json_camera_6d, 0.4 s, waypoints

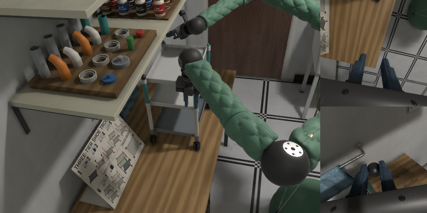R 53 -404 1720, -62 0 78, 66 -54 52, 22. L 127 -10 1256, 8 76 64, 95 13 -27, 30. Base. Camera 1298, -10 -75 -65
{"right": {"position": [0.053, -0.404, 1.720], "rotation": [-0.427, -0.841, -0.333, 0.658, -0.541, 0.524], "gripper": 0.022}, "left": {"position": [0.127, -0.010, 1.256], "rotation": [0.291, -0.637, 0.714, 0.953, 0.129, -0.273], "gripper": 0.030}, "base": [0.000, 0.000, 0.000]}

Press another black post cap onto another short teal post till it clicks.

{"right": {"position": [0.034, -0.386, 1.690], "rotation": [-0.428, -0.840, -0.333, 0.647, -0.542, 0.536], "gripper": 0.000}, "left": {"position": [0.128, -0.010, 1.256], "rotation": [0.291, -0.636, 0.715, 0.953, 0.130, -0.272], "gripper": 0.030}, "base": [0.000, 0.000, 0.000]}
